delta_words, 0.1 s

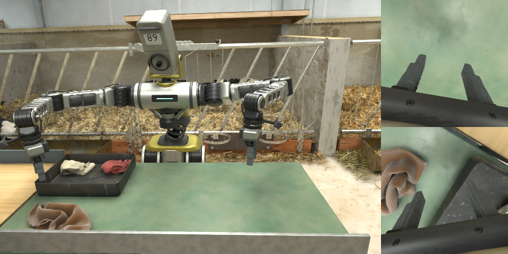R -552 466 933, 2 100 3, -60 -1 80, 66. L 210 444 968, 0 100 0, -38 0 -93, 57. Base. Camera 1406, -1 31 95, 100 3 0

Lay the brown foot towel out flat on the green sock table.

R left 1 down 5 near 44 tipnear 4 ccw 7 L right 0 B500500500
